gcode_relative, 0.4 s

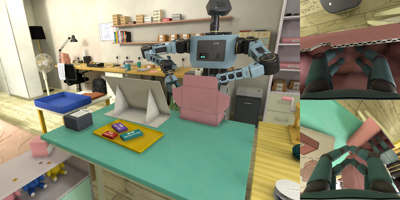R 398 -142 131, 30 45 -84, -58 79 22, 0, tips 19 -7 130, 19 6 129, -19 7 129, -19 -6 129. L 384 58 21, 6 -7 -100, 22 97 -6, 28, tips 19 22 131, 19 -22 131, -19 -22 131, -19 22 131. Base. Camera 1484 315 493, -81 -49 -32, -51 86 -3

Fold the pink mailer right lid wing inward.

T1 G91 G1 X6.4 Y-18.1 Z4.7 A5.6 B-7.5 C13.0 S0.6
T1 M100 (thumb) 0.0 -8.0 4.2
T1 M100 (index) 0.0 11.9 6.0
T1 M100 (middle) 0.0 11.4 5.9
T1 M100 (ring) 0.0 -12.3 5.9
T2 G91 G1 X0.0 Y0.0 Z0.0 A0.0 B0.0 C0.0 S30.1
